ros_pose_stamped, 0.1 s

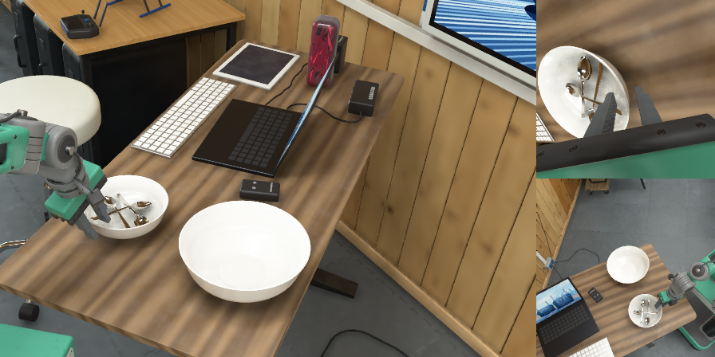R 134 422 56, 10 34 -94, -29 -89 -35, 32. Camera 565 -477 908, -9 80 -60, 98 16 7
pose: {position: {x: 0.1340, y: 0.4219, z: 0.0561}, orientation: {x: -0.972, y: 0.155, z: -0.026, w: 0.177}}
gripper: {position: 0.0315}

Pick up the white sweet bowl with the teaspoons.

pose: {position: {x: 0.1345, y: 0.4249, z: 0.0480}, orientation: {x: -0.971, y: 0.154, z: -0.026, w: 0.180}}
